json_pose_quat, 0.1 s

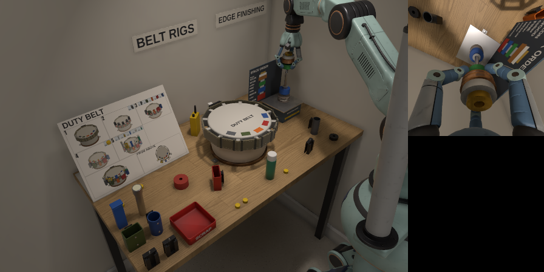R 605 -242 257, 1 0 -100, 100 4 1, 35, tips 0 -23 146, 24 12 146, -24 13 146. Camera -252 790 832, 67 -45 -59, -58 -81 -4
{"arm": {"position": [0.605, -0.242, 0.257], "rotation": [0.004, 0.692, 0.722, 0.002], "gripper": 0.035, "thumb": [0.000, -0.023, 0.146], "index": [0.024, 0.012, 0.146], "middle": [-0.024, 0.013, 0.146]}}

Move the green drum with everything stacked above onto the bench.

{"arm": {"position": [0.601, -0.239, 0.275], "rotation": [0.003, 0.692, 0.722, 0.002], "gripper": 0.021, "thumb": [0.000, -0.012, 0.141], "index": [0.008, 0.004, 0.139], "middle": [-0.008, 0.004, 0.139]}}
